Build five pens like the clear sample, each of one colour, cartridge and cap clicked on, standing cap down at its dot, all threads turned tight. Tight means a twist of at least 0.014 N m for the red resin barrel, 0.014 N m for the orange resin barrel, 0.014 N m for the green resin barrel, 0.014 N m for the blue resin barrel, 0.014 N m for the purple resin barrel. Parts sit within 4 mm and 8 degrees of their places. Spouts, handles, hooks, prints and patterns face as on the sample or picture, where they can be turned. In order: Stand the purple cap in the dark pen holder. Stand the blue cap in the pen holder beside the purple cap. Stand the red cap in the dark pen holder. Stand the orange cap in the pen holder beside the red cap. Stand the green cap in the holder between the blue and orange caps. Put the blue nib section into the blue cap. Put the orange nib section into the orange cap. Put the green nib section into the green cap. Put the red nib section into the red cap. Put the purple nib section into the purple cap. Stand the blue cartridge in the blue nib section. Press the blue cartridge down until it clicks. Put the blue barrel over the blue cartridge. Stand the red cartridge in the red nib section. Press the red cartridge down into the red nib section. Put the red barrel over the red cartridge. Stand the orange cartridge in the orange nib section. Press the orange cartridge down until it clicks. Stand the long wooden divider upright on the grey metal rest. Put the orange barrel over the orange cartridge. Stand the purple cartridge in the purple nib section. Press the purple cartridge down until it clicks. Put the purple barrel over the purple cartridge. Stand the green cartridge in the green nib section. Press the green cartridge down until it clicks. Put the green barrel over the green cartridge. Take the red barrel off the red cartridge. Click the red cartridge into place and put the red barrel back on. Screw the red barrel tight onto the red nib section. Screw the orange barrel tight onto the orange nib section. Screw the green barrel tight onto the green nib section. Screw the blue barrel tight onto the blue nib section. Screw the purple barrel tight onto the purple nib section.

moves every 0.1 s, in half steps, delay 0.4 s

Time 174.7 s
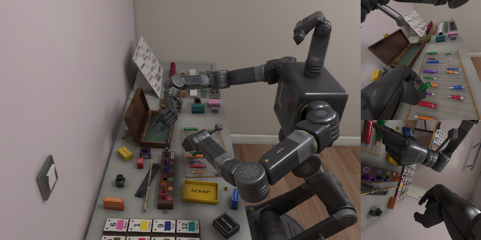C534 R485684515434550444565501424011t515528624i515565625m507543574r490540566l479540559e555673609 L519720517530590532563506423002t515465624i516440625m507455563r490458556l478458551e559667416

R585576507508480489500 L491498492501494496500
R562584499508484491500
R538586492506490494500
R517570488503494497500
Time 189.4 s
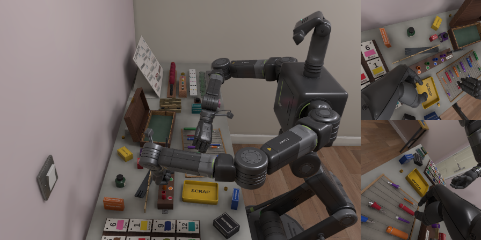C534 R531720521472596497501497400005t515532624i515561625m506543574r490540566l478539560e560665622 L497700467573551545564425481011t515472624i515435625m506456574r490460566l478461560e553651419

R540526527
R519514512501498501500
hold
hold
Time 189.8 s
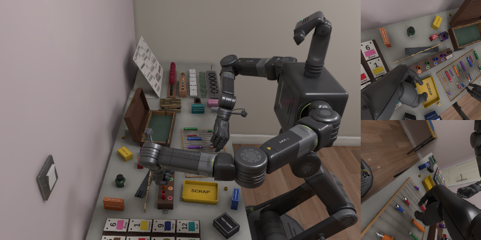C534 R548726533462592494512499401006t515532625i516562625m506543574r490540566l478539560e573667635 L497700466573552544564426481011t515472624i515435625m506456574r490460566l478461560e553651419

R501498499500500500500
R503500500 L503496500
R511516503501498501500
R519530507501496501500
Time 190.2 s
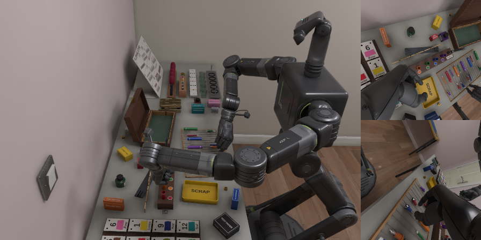C534 R550728534462592494513499401006t515531625i516562625m506543574r490540566l478539560e575668636 L497700466573552544564426481011t515472624i515435625m506456574r490460566l478461560e553652419

R517538505
R509534503499496501500
R503526500
R501518501
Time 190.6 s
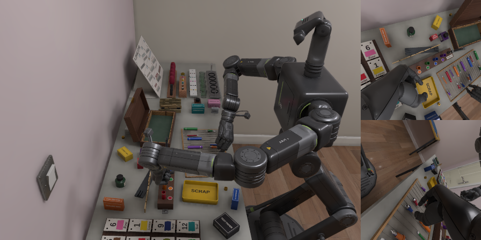C534 R551731535461592494514500401006t515531625i516562625m506543574r490540566l478539560e576670636 L497700466573552544564426481011t515472624i515435625m506456574r490460566l478461560e553651419

R503508500
hold
hold
hold
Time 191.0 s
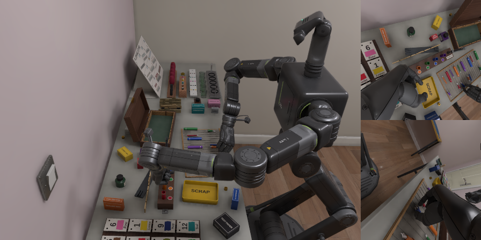C534 R552737535461592493516500401006t515531625i516562625m506543574r490540566l478539560e577672636 L497700466573552545564426481011t515472624i515435625m506456574r490460566l478461560e553651419

hold
hold
R501498499
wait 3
Rt500504500i500498500
Rt500506500i500496500
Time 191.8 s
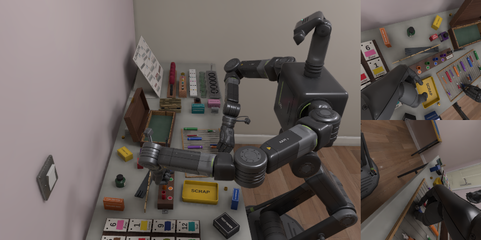C534 R552737535461592493516500401006t515531625i516562625m506543574r490540566l478539560e577673636 L497700466573552544564426481011t515472624i515435625m506456574r490460566l478461560e553651419

hold
Rt500501500i500499500
Rt501507498i501494498m500500499r500500499l501500499
Rt501514495i502487495m500500497r500500497l501500497
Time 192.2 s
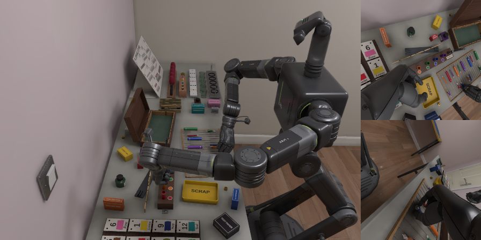C534 R552737535461592493516500401005t515533625i516561625m506543574r490540566l478539560e577673636 L497700466573552544564426481011t515472624i515435625m506456574r490460566l478461560e553651419

Rt502518493i503484494
Rm500500497r500500497
Rt502517494i503484494m500500497r500500497l501500498
Rm500500497r500500497l501500498
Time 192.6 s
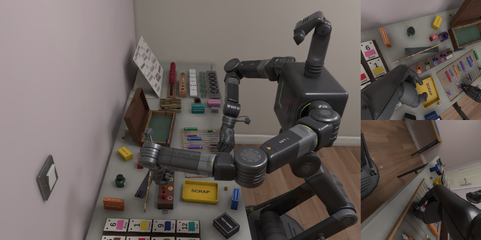C534 R552737535461592493516500401002t515535625i516560625m506543574r490540566l479539559e577673636 L497700466573552544564426481011t515472624i515435625m506456574r490460566l478461560e553651419

Rm500500497r500500497l500500498
Rm500500497r500500497l500500498
R499488499501504499500
R496470496501508496500m500500497r500501497l500501498
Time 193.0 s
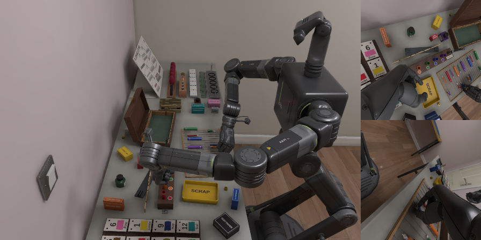C534 R552737535461592493516500401000t515536624i516559625m507544570r490540562l479539556e577673636 L497700466573552544564426481011t515472624i515435625m506456574r490460566l478461560e553651419

R484450490504520490500
R473440482507536484500
R461442477505552480500m500501498r499501499l500501499
R456448471505560480500e447502446
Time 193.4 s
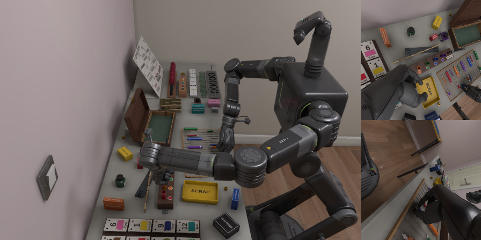C534 R552736535462592494515500401000t515536624i516559625m507544567r491540559l479539554e576672635 L497700466573552544564426481011t515472624i515435625m506456574r490460566l478461560e553651419

R451458473502564480500
R451464473500568483500t503517494m500501499r500501499l500501499
R454468475495570487500
R458472477494568492500
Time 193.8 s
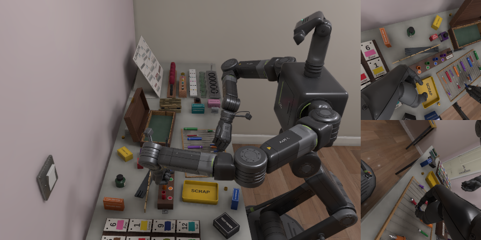C534 R546726532472596506488503401000t515536624i516559625m507544564r490541557l479541552e568672629 L497700466573552544564426481011t515472624i515435625m506456574r490460566l478461560e553651419

R457476478491568495500
R457480478489568497500
R459482480486566500500e481518451
R459482480483566503500e483518451
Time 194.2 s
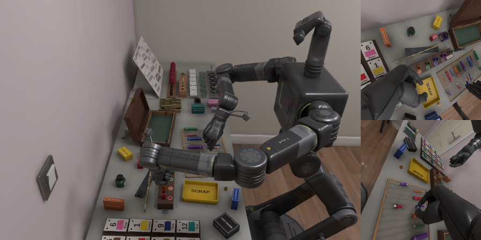C534 R537719526488598514446506416001t516536624i516559625m507545563r490542556l478542551e561675617 L497700466573552544564426481011t515472624i515435625m506456574r490460566l478461560e553651419

R460482481480566506500e486520451
R461484482478566509500
R461486482476564510500
R461486482475562512500
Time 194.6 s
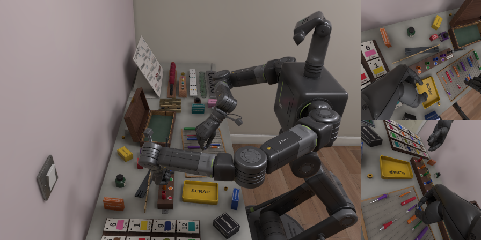C534 R529715522496599510414502449001t516536624i516559625m507545563r490542556l478542551e557679607 L497700466573552545564426481011t515472624i515435625m506456574r490460566l478461560e553651419

R464488482472562515500
R466490484471560519500
R466492484469558520500e505526452
R466492484468556522500e506524450
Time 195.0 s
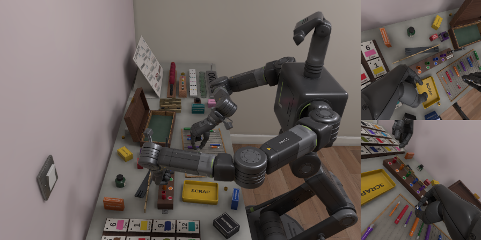C534 R520712517492600497401492491001t516536624i516559625m507545563r490542556l478542551e556684597 L497700466573552545564426481011t515472624i515435625m506456574r490460566l478461560e553652419

R466492484467556523500e509526447
R467494482465556525500e513528446
R466496481464554526500
R466498481464550529500
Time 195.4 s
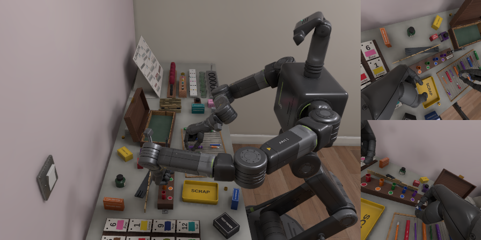C534 R512711513476596483407483534001t516536624i516559625m507545563r490542556l478542551e557690588 L497700466573552545564426481011t515472624i515435625m506456574r490460566l478461560e553651419

R464500482461548532500
R463502481461548535500e513516443
R464504480462546533500e496494446
R461506477462544533500e483474448
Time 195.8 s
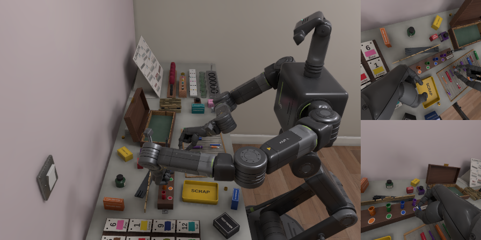C534 R504710509453584474430482569001t516536624i516559625m507545563r490542556l478542551e560695577 L497700466573552545564426481011t515472624i515435625m506456574r490460566l478461560e553651419

R463508481467536529500e481468454
R464510485475526523500e489478459
R477508492485514513500e499490472
R490502499493506507500e503498486
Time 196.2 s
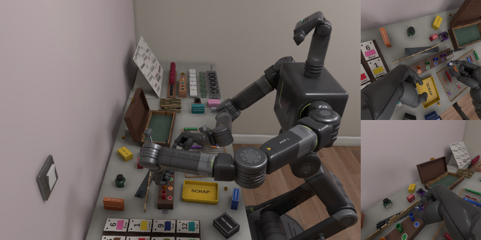C534 R496710505428564475459490591001t516536624i516559625m507545563r490542556l478542551e560696567 L497700466573552544564426481011t515472624i515435625m506456574r490460566l478461560e553652419

hold
hold
hold
R504506501496500496500
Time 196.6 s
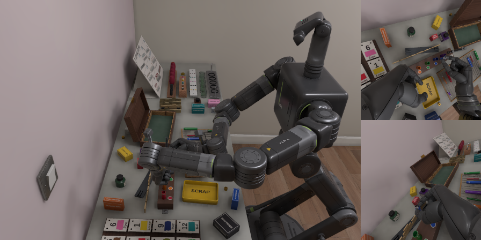C534 R489711502416550478475500597001t516536624i516559625m507545563r490542556l478542551e559693561 L497700466573552545564426481011t515472624i515435625m506456574r490460566l478461560e553651419

R506514503494500494500
R504518504494500494500
R502518504
R501524501
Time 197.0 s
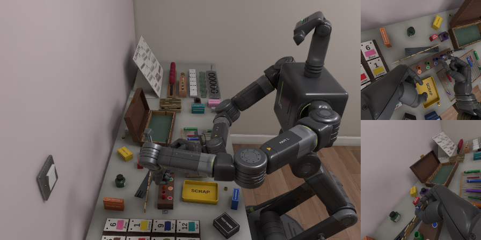C534 R489712502416549478475501597001t516536624i516559625m507545563r490542556l478542551e559693561 L497700466573552545564426481011t515472624i515435625m506456574r490460566l478461560e553651419

R503532500
R504534501
R503530503
R503522503
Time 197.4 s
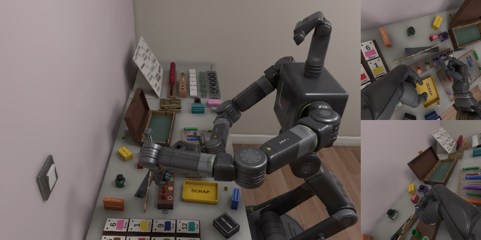C534 R489716502417551477475504597001t516536624i516559625m507545563r490542556l478542551e561695561 L497700466573552545564426481011t515472624i515435625m506456574r490460566l478461560e553651419

R501514501
hold
R501500501
Rt504516494r500501500
